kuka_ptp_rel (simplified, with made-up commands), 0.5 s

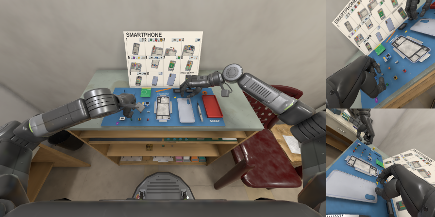R joints 65 49 -64 93 111 -51 -48, 506 -118 66, 9 33 -94, 24 91 34, 16, tips 15 31 125, 24 62 125, 7 62 126, -10 40 66, -22 40 59. L joints 57 47 -59 135 38 -94 65, 401 142 61, 3 0 -100, -99 12 -3, 4, tips 18 -33 107, 18 -60 108, 6 -43 74, -10 -40 66, -21 -39 60. Torso joints 291. Base. Head 0 50. Camera 89 0 494, 61 0 -79, 0 -100 0

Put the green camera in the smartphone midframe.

R: PTP_REL {A1 0.05, A2 -0.16, A3 -0.04, A4 -0.11, A5 -0.07, A6 0.01, A7 0.07}
R: GRIP(15.6)
R: SET_little({little_x 0.3, little_y -0.1, little_z 1.6})
L: PTP_REL {A1 -3.40, A2 1.38, A3 -2.71, A4 2.14, A5 -5.84, A6 -4.59, A7 9.34}
